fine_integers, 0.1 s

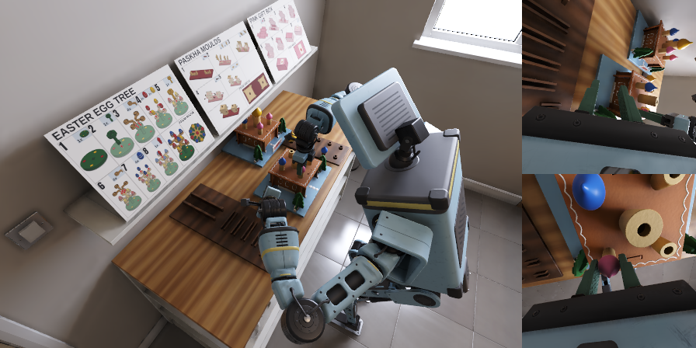R 460 -13 996, 0 0 -100, 1 -100 0, 33. L 510 219 1022, 50 -56 -66, 1 -75 66, 33. Base. Camera 180 771 1858, 36 -57 -74, -86 -51 -1
46011,-1288,99633,-31401,-144,77,3253,51004,21896,102171,23579,2545,6241,3259,0,0,0

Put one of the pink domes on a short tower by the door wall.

46001,-1282,99630,-31427,-144,-54,4753,51006,21895,102170,23578,2545,6241,3259,2,1,0
